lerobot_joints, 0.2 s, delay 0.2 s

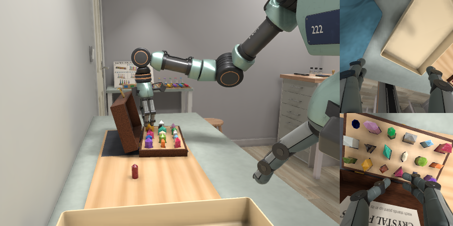R joints 20 39 80 37 -106 -107, 478 -494 100, -7 0 -100, -19 98 1, 25, tips 0 -21 146, 12 21 147, -12 20 146. L joints 0 47 130 68 -107 156, 364 281 189, 0 -26 -97, 50 -84 22, 126, tips 0 75 145, 12 -74 147, -12 -74 147. Torso joints 763. Base. Camera 566 505 348, -17 -96 -21, -99 17 0
{"right_j1.pos": 20.1, "right_j2.pos": 39.4, "right_j3.pos": 80.4, "right_j4.pos": 37.0, "right_j5.pos": -106.4, "right_j6.pos": -107.4, "right_grip.pos": 20, "right_thumb_x.pos": 0.0, "right_thumb_y.pos": -21.3, "right_thumb_z.pos": 145.6, "right_index_x.pos": 11.5, "right_index_y.pos": 20.7, "right_index_z.pos": 147.0, "right_middle_x.pos": -11.5, "right_middle_y.pos": 20.4, "right_middle_z.pos": 146.3, "left_j1.pos": 0.0, "left_j2.pos": 47.5, "left_j3.pos": 129.8, "left_j4.pos": 68.2, "left_j5.pos": -107.2, "left_j6.pos": 156.4, "left_grip.pos": 100, "left_thumb_x.pos": 0.0, "left_thumb_y.pos": 75.1, "left_thumb_z.pos": 145.5, "left_index_x.pos": 11.5, "left_index_y.pos": -74.1, "left_index_z.pos": 146.5, "left_middle_x.pos": -11.5, "left_middle_y.pos": -74.1, "left_middle_z.pos": 146.5, "t1.pos": 762.6, "forward.pos": 0.0, "left.pos": 0.0, "turn_left.pos": 0.0}

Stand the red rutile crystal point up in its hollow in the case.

{"right_j1.pos": 18.7, "right_j2.pos": 28.2, "right_j3.pos": 91.2, "right_j4.pos": 31.0, "right_j5.pos": -110.1, "right_j6.pos": -86.2, "right_grip.pos": 19, "right_thumb_x.pos": 0.0, "right_thumb_y.pos": -21.3, "right_thumb_z.pos": 145.9, "right_index_x.pos": 11.5, "right_index_y.pos": 20.2, "right_index_z.pos": 147.2, "right_middle_x.pos": -11.5, "right_middle_y.pos": 20.6, "right_middle_z.pos": 146.3, "left_j1.pos": 0.0, "left_j2.pos": 47.6, "left_j3.pos": 129.8, "left_j4.pos": 68.3, "left_j5.pos": -107.0, "left_j6.pos": 156.4, "left_grip.pos": 100, "left_thumb_x.pos": 0.0, "left_thumb_y.pos": 75.2, "left_thumb_z.pos": 145.4, "left_index_x.pos": 11.5, "left_index_y.pos": -74.1, "left_index_z.pos": 146.5, "left_middle_x.pos": -11.5, "left_middle_y.pos": -74.1, "left_middle_z.pos": 146.5, "t1.pos": 762.6, "forward.pos": 0.0, "left.pos": -0.1, "turn_left.pos": 0.0}
